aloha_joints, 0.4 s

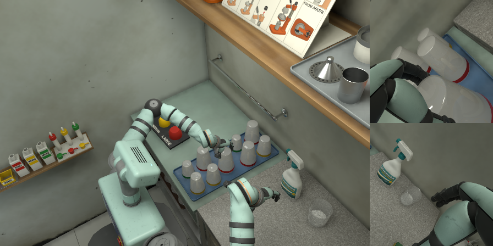R joints 112 95 -56 112 139 -116 85, 411 -298 439, 0 0 -100, 100 0 0, 81, tips 13 -10 103, 18 89 104, 3 90 105. L joints 100 60 -95 107 80 -76 109, 554 159 135, 0 0 -100, -99 -12 0, 57, tips 13 -5 105, 18 -75 106, 3 -74 105. Torso joints 253. Base. Camera 4 -737 1478, 26 64 -72, 87 -48 -12
[1.738, 1.044, -1.651, 1.876, 1.403, -1.324, 1.900, 0.71, 0.013, -0.005, 0.105, 0.018, -0.075, 0.106, 0.003, -0.074, 0.105, 1.947, 1.663, -0.984, 1.954, 2.429, -2.033, 1.483, 1.00, 0.013, -0.010, 0.103, 0.018, 0.089, 0.104, 0.003, 0.090, 0.105, 0.253, 0.000, 0.000, 0.000]

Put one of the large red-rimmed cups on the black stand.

[1.869, 1.097, -1.610, 1.871, 1.610, -1.429, 1.859, 0.52, 0.013, -0.018, 0.105, 0.017, -0.065, 0.106, 0.003, -0.069, 0.105, 1.946, 1.663, -0.984, 1.954, 2.428, -2.032, 1.483, 1.00, 0.013, -0.010, 0.103, 0.018, 0.089, 0.104, 0.003, 0.090, 0.105, 0.253, 0.000, 0.000, 0.000]
